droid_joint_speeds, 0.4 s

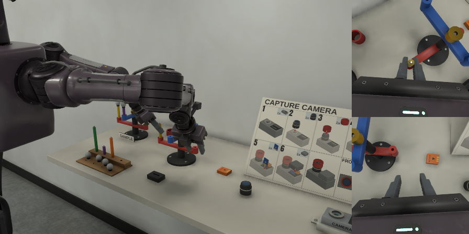R joints 107 79 -124 112 -42 -15 -72, 524 -348 963, 52 9 -85, 16 -99 0, 42. L joints 91 7 -108 75 -41 -12 -62, 613 -108 957, 45 -36 -82, -62 -78 0, 11. Torso joints 781. Base. Camera -416 -997 1483, 74 58 -33, 61 -79 -3

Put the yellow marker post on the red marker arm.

[0.00, 0.00, 0.00, 0.00, 0.00, 0.00, 0.00, 0.62, 0.00, 0.00, 0.00, 0.00, -0.01, 0.00, 0.00, 0.77, 0.000, 0.000, 0.000, 0.000]
